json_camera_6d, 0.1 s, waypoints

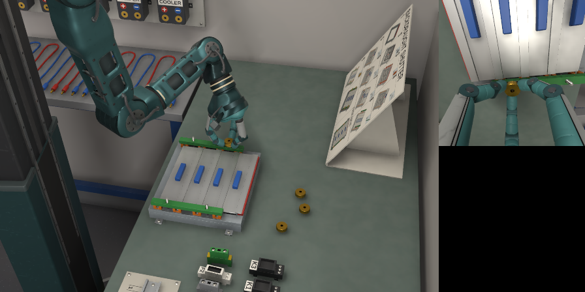R 26 -15 1467, 5 75 66, -65 -48 59, 18, tips 0 -17 151, 17 10 152, -13 8 150. Base. Camera 1022, -4 -75 -66
{"arm": {"position": [0.026, -0.015, 1.467], "rotation": [-0.762, 0.457, -0.459, -0.645, -0.483, 0.592], "gripper": 0.018, "thumb": [0.000, -0.017, 0.151], "index": [0.017, 0.010, 0.152], "middle": [-0.013, 0.008, 0.150]}, "base": [0.000, 0.000, 0.000]}

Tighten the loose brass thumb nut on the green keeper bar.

{"arm": {"position": [0.024, -0.015, 1.466], "rotation": [-0.820, 0.402, -0.407, -0.571, -0.524, 0.632], "gripper": 0.026, "thumb": [0.000, 0.013, 0.131], "index": [-0.023, -0.014, 0.115], "middle": [0.021, -0.011, 0.121]}, "base": [0.000, 0.000, 0.000]}
